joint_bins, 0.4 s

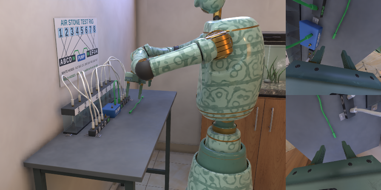R joints 70 38 -68 106 108 -132 29, 484 -202 900, 9 -16 -98, 98 -17 12, 54. L joints 79 18 -81 96 112 -133 44, 481 86 901, 11 22 -97, -98 -17 -14, 54. Torso joints 309. Base. Camera 117 1405 1304, 22 -93 -28, -97 -23 0

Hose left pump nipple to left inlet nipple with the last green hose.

137 103 106 89 139 101 110 126 132 91 110 66 147 106 98 125 128 128 128 128
